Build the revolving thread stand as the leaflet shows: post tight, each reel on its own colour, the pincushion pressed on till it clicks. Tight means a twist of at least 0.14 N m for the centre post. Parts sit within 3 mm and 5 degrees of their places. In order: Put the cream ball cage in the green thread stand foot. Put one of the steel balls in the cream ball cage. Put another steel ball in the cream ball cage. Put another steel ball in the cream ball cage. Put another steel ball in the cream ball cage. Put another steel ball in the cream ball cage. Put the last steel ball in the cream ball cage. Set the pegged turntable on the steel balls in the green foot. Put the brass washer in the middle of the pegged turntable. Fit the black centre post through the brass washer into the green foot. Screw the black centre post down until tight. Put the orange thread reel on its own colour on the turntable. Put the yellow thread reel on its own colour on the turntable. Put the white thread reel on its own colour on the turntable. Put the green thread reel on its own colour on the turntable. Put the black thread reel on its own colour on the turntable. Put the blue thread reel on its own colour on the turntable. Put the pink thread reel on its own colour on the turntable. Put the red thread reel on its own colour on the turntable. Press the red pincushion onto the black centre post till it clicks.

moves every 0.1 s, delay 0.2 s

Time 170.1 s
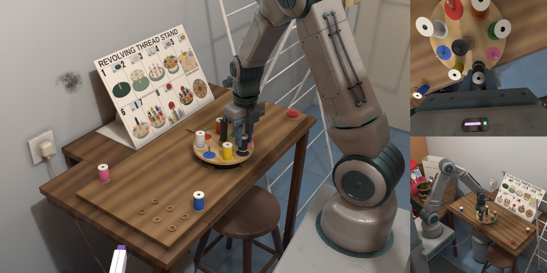C533 R527677517500600500581500558025e547552461

R500504500
R500504500
R500504500
hold
hold
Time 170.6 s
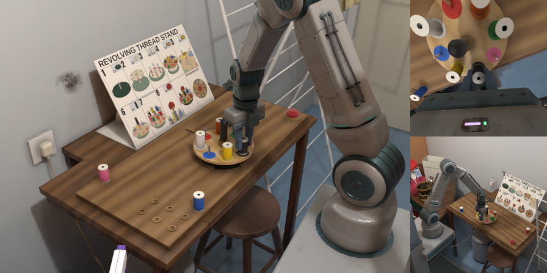C533 R527679517500600500581500558025e546553463

hold
R500500500500500500511
hold
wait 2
R500495500
R500486500
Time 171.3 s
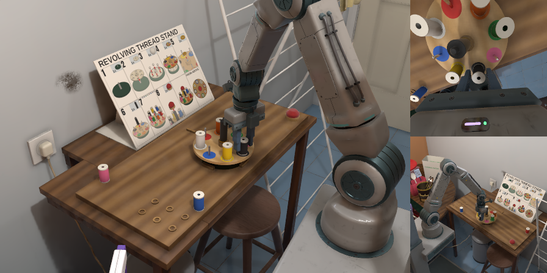C533 R527679517500600500581500558036e546554463

R498477497
R495472492
R488476482500500500506
R480487471
R475499462
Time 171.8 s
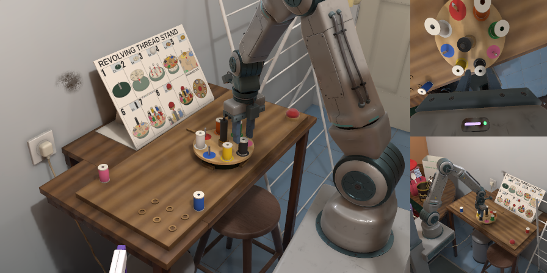C533 R526672516500600500581500558036e550550457

R473507458
R472510457500499500500e490500482
R471511457
R471511456
R472511457
